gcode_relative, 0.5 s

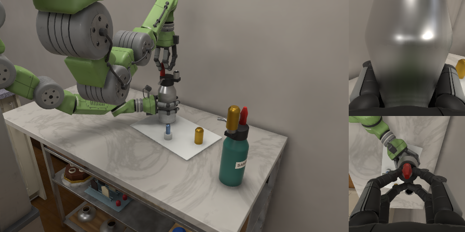R 603 -67 1179, 0 0 -100, 100 8 0, 17, tips 18 -16 146, 18 17 147, -18 5 143, -18 -5 143. L 636 -102 1010, 68 -73 0, -73 -68 0, 30, tips 19 27 144, 18 -19 143, -18 -20 143, -18 19 143. Base. Camera -293 -674 1556, 74 46 -49, 54 -84 2

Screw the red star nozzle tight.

T1 G91 G1 X-1.0 Y0.2 Z0.0 A0.1 B0.1 C-4.7 S2.1
T1 M100 (thumb) -0.3 -2.2 1.2
T1 M100 (index) -1.0 2.9 1.9
T1 M100 (middle) 0.0 2.1 1.2
T1 M100 (ring) 0.0 -2.0 1.2
T2 G91 G1 X0.0 Y0.0 Z0.0 A0.0 B0.0 C0.0 S15.1
